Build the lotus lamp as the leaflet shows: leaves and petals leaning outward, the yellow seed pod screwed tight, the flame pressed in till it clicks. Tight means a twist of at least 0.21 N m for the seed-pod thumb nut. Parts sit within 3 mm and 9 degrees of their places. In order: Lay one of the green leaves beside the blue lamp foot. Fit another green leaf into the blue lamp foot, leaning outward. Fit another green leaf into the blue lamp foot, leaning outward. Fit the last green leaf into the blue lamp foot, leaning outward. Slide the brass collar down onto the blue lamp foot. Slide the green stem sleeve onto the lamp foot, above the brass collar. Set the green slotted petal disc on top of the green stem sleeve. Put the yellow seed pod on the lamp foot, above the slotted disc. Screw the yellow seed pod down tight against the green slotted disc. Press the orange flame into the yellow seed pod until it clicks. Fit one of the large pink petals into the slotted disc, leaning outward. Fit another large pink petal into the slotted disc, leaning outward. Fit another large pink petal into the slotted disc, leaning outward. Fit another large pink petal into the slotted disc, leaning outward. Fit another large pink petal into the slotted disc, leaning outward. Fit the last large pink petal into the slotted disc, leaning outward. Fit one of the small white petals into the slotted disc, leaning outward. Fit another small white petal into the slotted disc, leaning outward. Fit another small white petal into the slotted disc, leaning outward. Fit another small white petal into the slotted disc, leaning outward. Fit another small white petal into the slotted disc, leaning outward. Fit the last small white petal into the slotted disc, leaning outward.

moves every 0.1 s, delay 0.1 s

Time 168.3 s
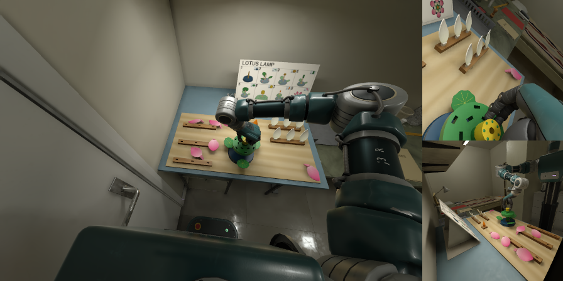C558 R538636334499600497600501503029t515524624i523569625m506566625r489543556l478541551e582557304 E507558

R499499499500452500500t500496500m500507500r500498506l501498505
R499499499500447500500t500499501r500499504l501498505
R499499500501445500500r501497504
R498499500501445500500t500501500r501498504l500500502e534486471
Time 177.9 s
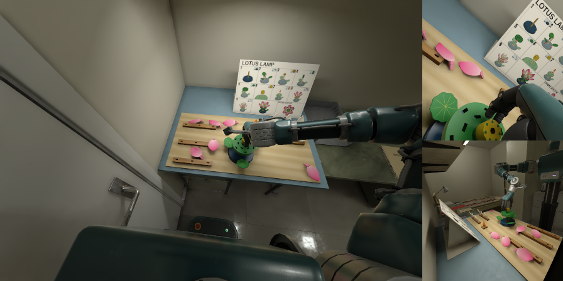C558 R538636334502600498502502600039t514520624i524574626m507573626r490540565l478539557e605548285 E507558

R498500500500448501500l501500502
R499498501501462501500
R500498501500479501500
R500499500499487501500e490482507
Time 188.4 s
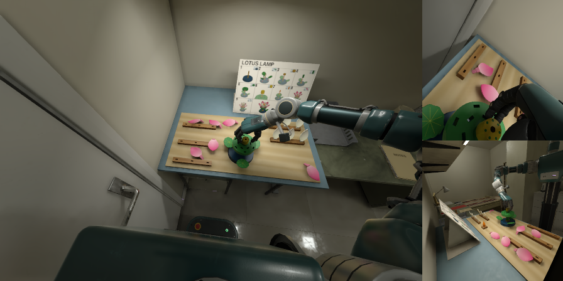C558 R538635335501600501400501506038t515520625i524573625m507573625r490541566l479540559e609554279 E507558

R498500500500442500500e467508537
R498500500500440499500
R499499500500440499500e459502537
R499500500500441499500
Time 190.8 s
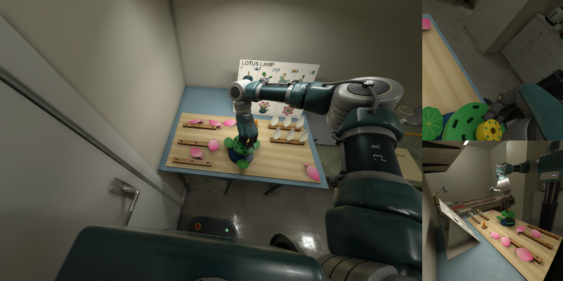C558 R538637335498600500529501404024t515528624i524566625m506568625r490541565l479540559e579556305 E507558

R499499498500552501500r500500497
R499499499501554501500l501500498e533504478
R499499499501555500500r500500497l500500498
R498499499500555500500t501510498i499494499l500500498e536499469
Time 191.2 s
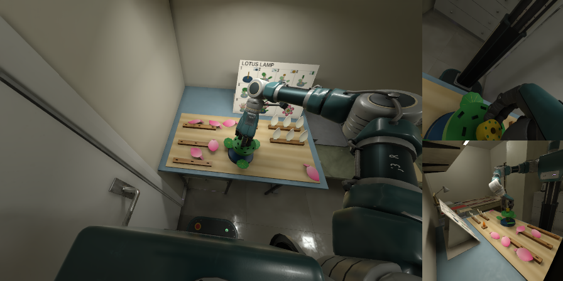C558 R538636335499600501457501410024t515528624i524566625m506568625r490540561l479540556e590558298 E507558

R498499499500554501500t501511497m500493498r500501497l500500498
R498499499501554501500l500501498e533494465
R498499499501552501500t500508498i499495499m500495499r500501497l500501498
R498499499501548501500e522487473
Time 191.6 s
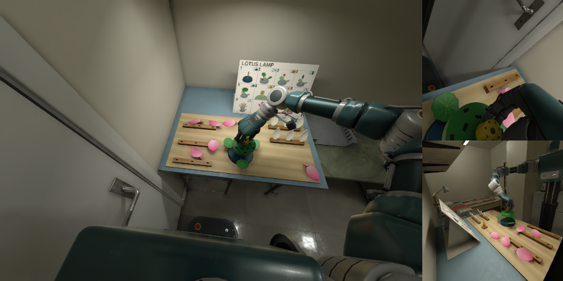C558 R538637335500600502405501469023t515528624i524566625m507567625r490541558l479540553e604557285 E507558

R499499500500544501500t501510498r500501498l500501499
R498499500500536500500t501511497m499494498
R498499500501527500500i499495498r499502499e501480497
R499499500501523500500t501509498i499496499m500495499
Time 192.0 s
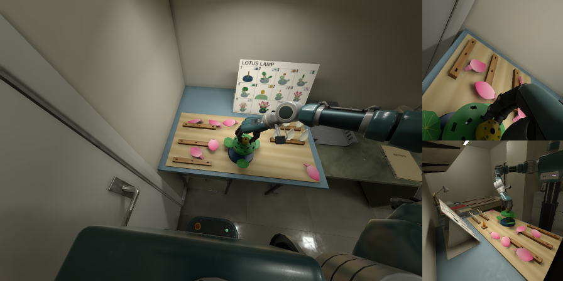C558 R538636335501600501405500531024t515528624i524565625m506567625r490542556l478541551e611550277 E507558

R499499500500522500500e498485500
R498499499500521500500t500510498i499495499m500495498e502497496
R498500499500522500500t500512497i499494499
R498500499500524500500t500513496i499494498m500494497
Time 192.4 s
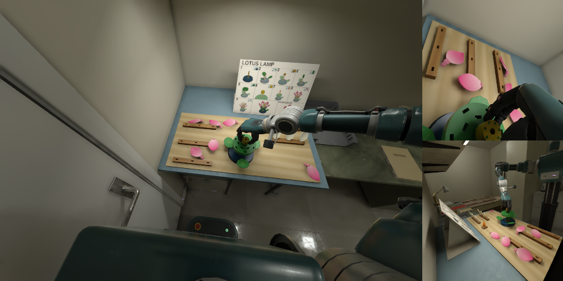C558 R538636335501600501420500560024t516527624i524565625m506567625r490543556l478542551e611543277 E507558

R499499499500527500500m500494498
R499499500500527500500t502514496
R499500500500532500500t502513497
R498500500501542500500
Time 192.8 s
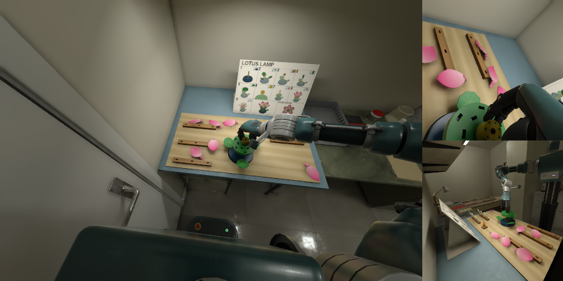C558 R537636335501600500447501585023t515528624i524565625m507567625r489543556l478542551e613552273 E507558

R498499500501550500500e486521520
R498499500500553500500
R498500501500554500500e471517535
R499500500500555500500
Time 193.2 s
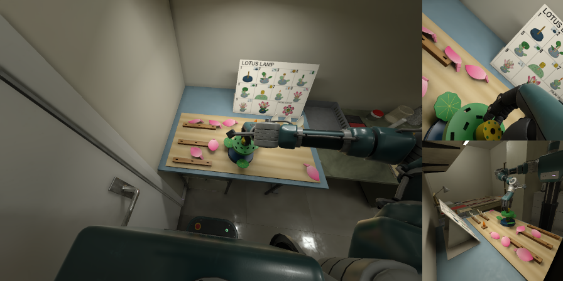C558 R537636335501600499512501599023t515528624i524565625m507567625r489543556l478542551e608562281 E507558

R499500500500555499500e464518533
R499500499499555499500e465516529
R499500499499555500500e466501528
R499500499499555500500e467483528
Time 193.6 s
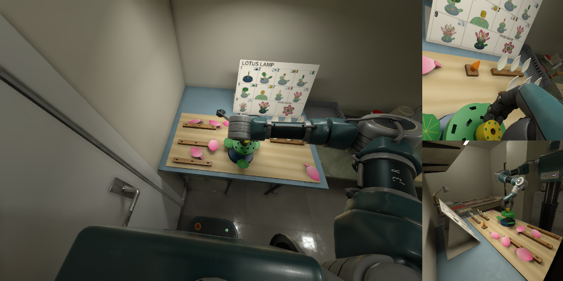C558 R538636335500600499580501560023t514528624i524565625m507567625r489543556l478542551e594570294 E507558

R499500499499552499500t503513497e470479524
R499499499499544500500
R499499500499537501500e489513504
R499500500499525501500e496521498
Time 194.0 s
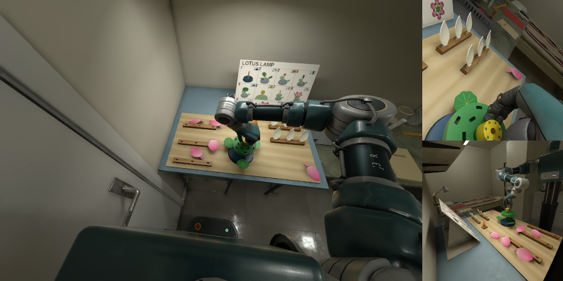C558 R538636335499600500599501490023t515528624i524565625m507567625r489543556l478542551e582565303 E507558

R499500500499511500500
hold
hold
R499500500500501500500t502509498i499496499m500495498
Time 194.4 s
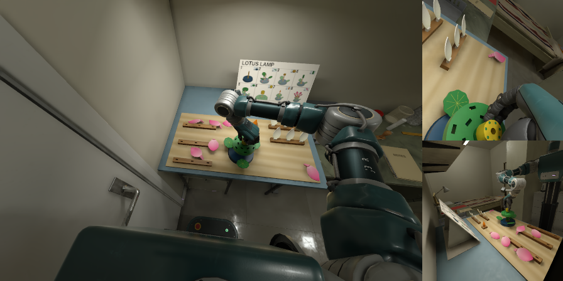C558 R538636335499600499595501468023t515528624i524565625m507567625r489543556l478542551e581571303 E507558

R499500500500500500500t501503500i500499500m500498500
R499500499500494500500t500499500i500501500m500501500e501494501
R498499498501487500500t500499500i500501500m500501500
R499500498501477500500t500498500i500502500m500502500
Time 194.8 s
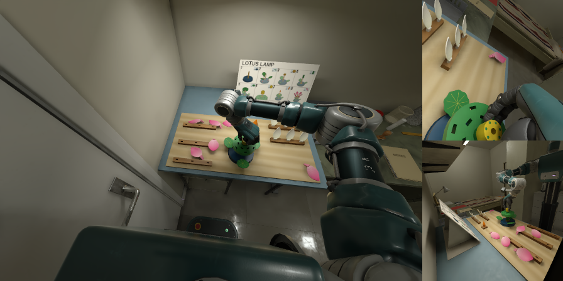C558 R538636336499600498596501471025t515527625i524566625m507568626r489543556l478542551e581569303 E507558

R499500498500466500500t500498500i500502500m500502500
R499499498500454499500t500493500i500506500m500505500r500499502l500499502e515481494
R499499498500446499500i500505500m500503500r500498504l501498503
R498499498500442500500t500496500r501497505l501498505e528477483
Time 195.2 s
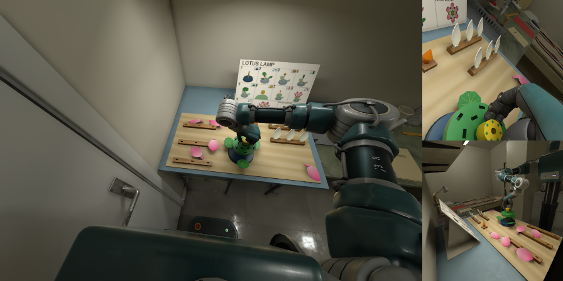C558 R538636335499600498598501519032t515524625i524570625m507572626r490543556l478541552e585564301 E507558

R498499498500441500500t500499500r500499506l500500504
R499499499501441500500l500500502e536480470
R499499499501441500500i499500500r500500504l500500502
R499499498501441500500r500500502e535484461
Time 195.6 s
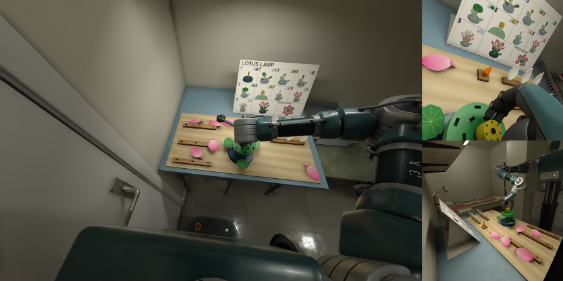C558 R538637335501600498549501587038t514520625i524573625m507573626r490541563l478540557e598555292 E507558

R500499498500442500500r500500502l500500502
R500499499500444500500e519476473
R499500500500446501500l501500501e503465490
R499499501501460501500
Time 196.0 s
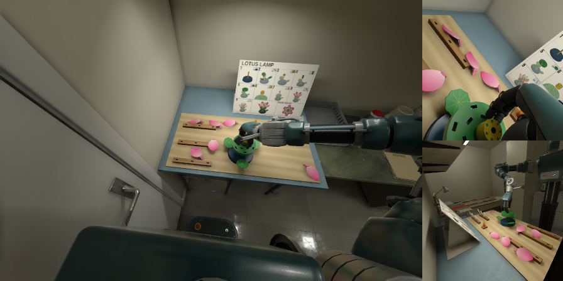C558 R537637334502600499466501594038t514520625i523573625m507573626r490541566l478540559e609547279 E507558

R499497502501477501500
R500498500500487501500
R500499500500489500500e491485507
R500500499500489500500e495493504
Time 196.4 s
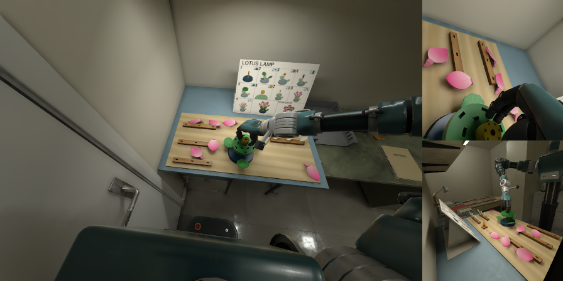C558 R538636334501600501430500571038t514520625i523573625m507573626r490541566l479540559e606534281 E507558

R500500499499488500500e498499502
R499500500500488500500
R497500499501488500500
R497500498500488500500
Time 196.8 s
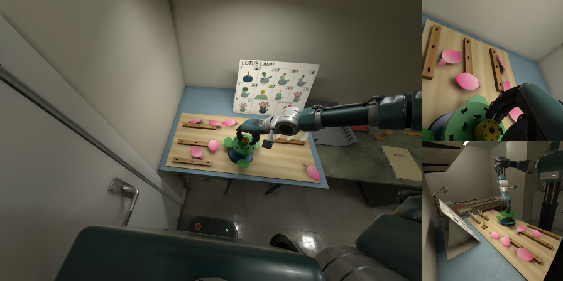C558 R538636335500600501419499559038t514520625i523573625m507573626r490541566l479540559e604533282 E507558

R499500498500486500500
R500499499500478499500e516543486
R499499499500470499500
R500500499500466500500
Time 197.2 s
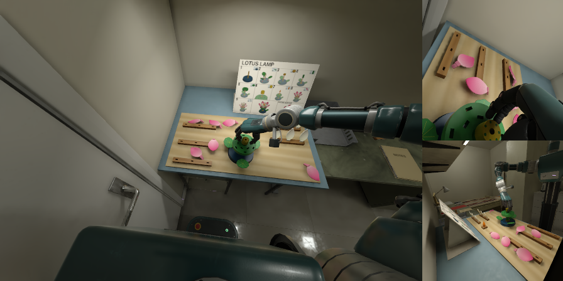C558 R538636335501600502408500538038t514520625i523573625m507573626r490541566l479540559e610546278 E507558

R499500500500459500500e492532510
R499500500500449500500
R499500499500443500500e471516534
R498499500501441500500
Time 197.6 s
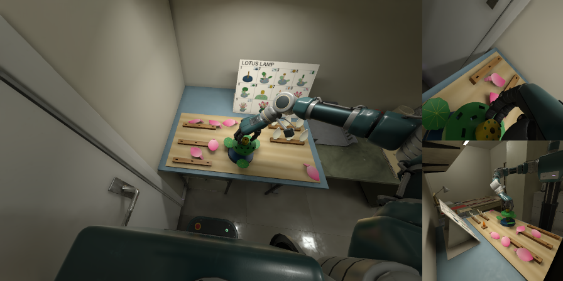C558 R538636335499600502402500478038t514520625i523573625m507573626r490541566l479540559e607560282 E507558

R499499500501441499500e462502537
R499500500500441498500
R499499500501441498500e459493533
R499500500501441498500e462488527
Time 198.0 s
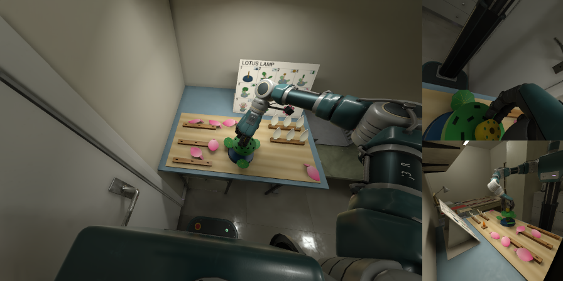C558 R538636335497600501453500412038t514520625i523573625m507573626r490541566l479540559e592561297 E507558

R500499500501455498500
R500499500500479498500
hold
hold
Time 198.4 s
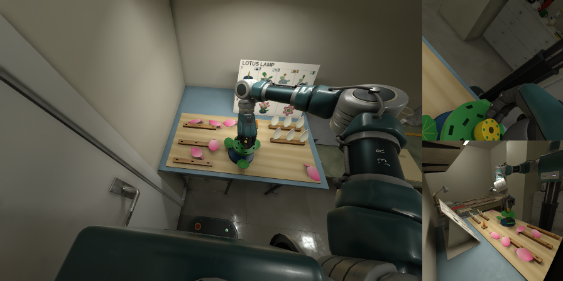C558 R538636335497600500513500401038t514520625i523573625m507573626r490541566l479540559e582558304 E507558

hold
hold
R499499499500499499500t501504500i500497500m500496500
Rt501506500i500496500m500494500
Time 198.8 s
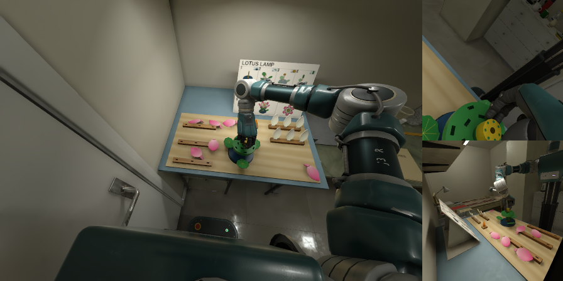C558 R538636335498600500513500401038t514520625i523573625m507573626r490541566l479540559e581558304 E507558

Rt500506500i500496500m500494500
Rt500505500i500496500m500494500
Rt500505500i500496500m500499499
R499500499t500500499i500495500
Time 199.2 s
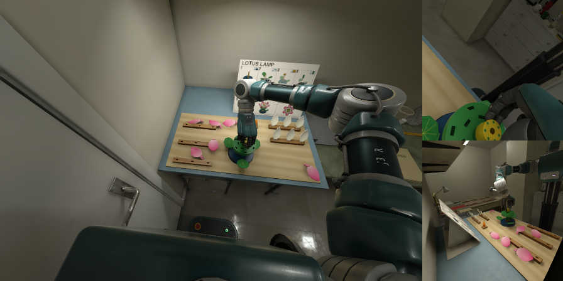C558 R538636335498600500514500401027t515526625i523568625m507568626r490541566l479540559e581558304 E507558

R499500499501504499500t500508498i500497499m500494498
R499500499501523500500t501519494i499492497m499488496r500500497l500500498
R499500499500545500500t502523493i499491497m499487496e522503486
R500500498500556501500i499490497r500500497l501500497
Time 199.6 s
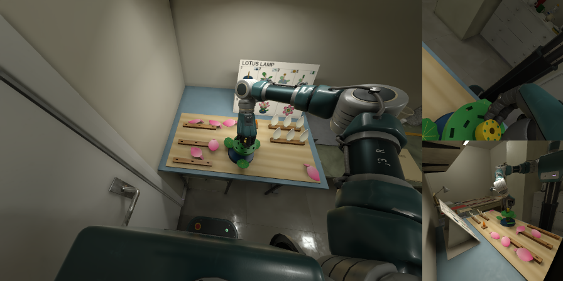C558 R538636335499600501500501400024t514528624i524567625m507567625r490541565l479540559e584559303 E507558

R500500498501558500500t503522493m500488496r500500497
R499500498501558500500t504525491i498488497m500486495l501501498e538501468
R499500498500558501500t505528490i498487496m499485494r500500497l500500498
R499501498501558501500t505529489i497486496l500500498e534494464
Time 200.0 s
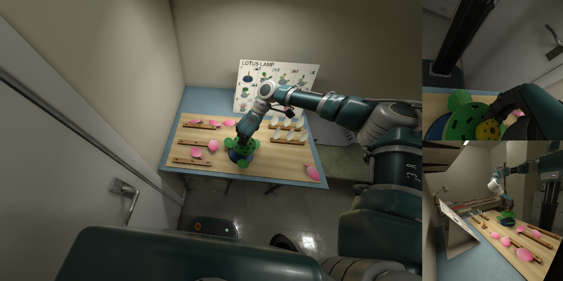C558 R538636335500600502426501433023t514528624i524566625m507566625r490540562l479540555e598560292 E507558

R499501498501557500500m499485494r500501497l500500498
R499501498501550500500l500501498
R498501498501542501500e515485480
R498501499501538500500r500501498l500501498
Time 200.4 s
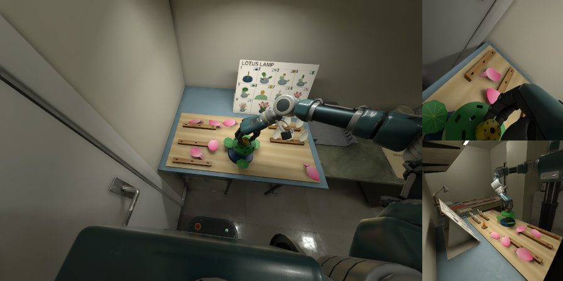C558 R538636335501600501400501508022t515529624i523567625m505566625r490541558l479540553e610556279 E507558

R498501499501532500500e501474497
R498501498501526500500
R498501498500523500500r499501499e502494497
R498502498500522500500e508515490
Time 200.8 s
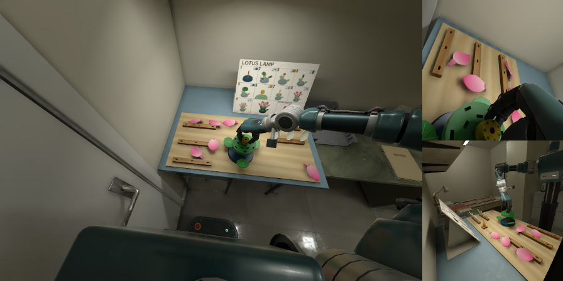C558 R538636335501600501415500553022t515529624i523567625m505565625r490542557l478541551e611545277 E507558

R498502498500523500500e510528487
R497502498500529499500
R497502498500538499500e505548487
R498502499501544500500e498551493
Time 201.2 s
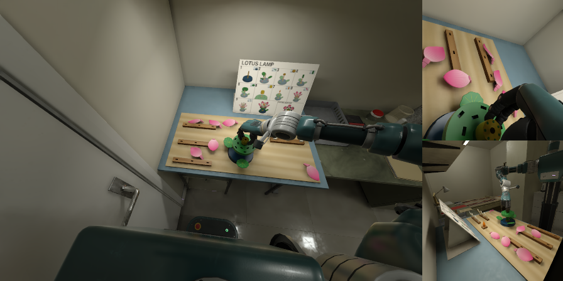C558 R537636335501600500440501580022t515529624i523566625m505565625r489543556l478541551e613554273 E507558

R499503499501551500500
R498502499501550499500
R498502499500532499500
R499502499500512499500
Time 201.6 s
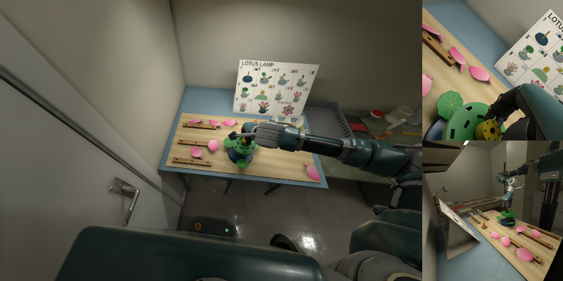C558 R537637335501600500504500600022t514529624i523566625m505565625r489543556l478541551e610572275 E507558

R499502499
hold
R499502499500505499500
R499502500499526500500
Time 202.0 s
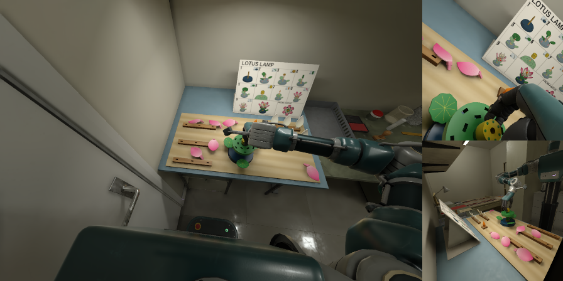C558 R537637335501600500515500599022t514529624i523566625m505565625r489543556l478541551e608573277 E507558

R498503500499542500500e473518527
R498502499500531499500
R498502499500512498500
hold
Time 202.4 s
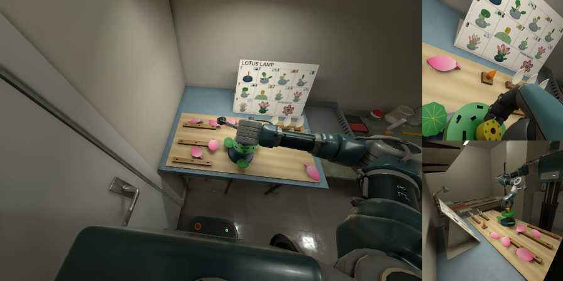C558 R538636335500600499553500585022t512529624i523566625m505566625r489543556l478541551e601578284 E507558

hold
R500503499499524500500
R500503499499545500500t508529489i498486495e470516522
R499503499499535499500
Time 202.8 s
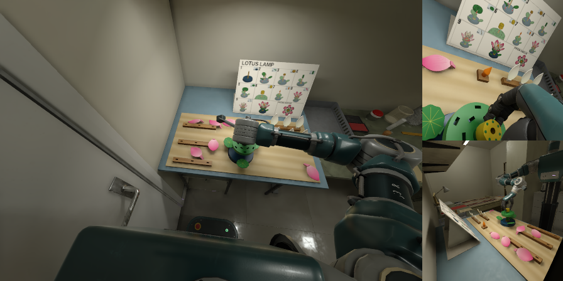C558 R537637336500600499565500576022t512529624i523566625m506566625r489543556l478541551e597580287 E507558

hold
Rt512530489
R500502497499501500500
hold
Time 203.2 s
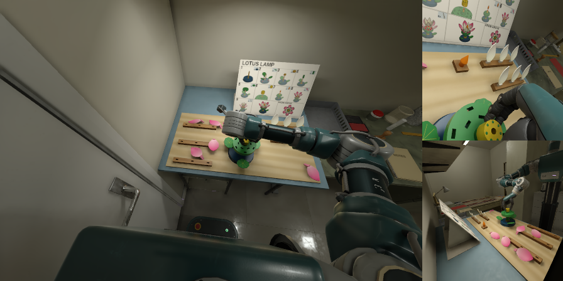C558 R538637335500600499585500553022t510529624i523565625m506566625r489543556l478541551e592583291 E507558

R499503498499503499500e498499502
R500503498499514499500e492493510
R500503498499523499500t512530488e487489515
R500503498499518499500
